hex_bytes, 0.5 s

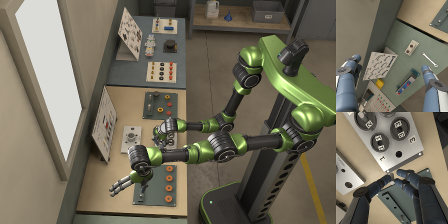R 8 1607 1214, 0 100 0, 89 0 -45, 8, tips 0 -10 145, 12 18 147, -12 11 148. L -119 1209 670, -47 87 -14, 81 49 32, 126, tips 0 75 145, 12 -74 147, -12 -74 147. Base. Camera 2561, 3 73 68, 100 -4 0

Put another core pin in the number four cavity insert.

D56821860800800800FFF8008008008008008008008008008028087FD800800800000800800800800800800800800800800800800
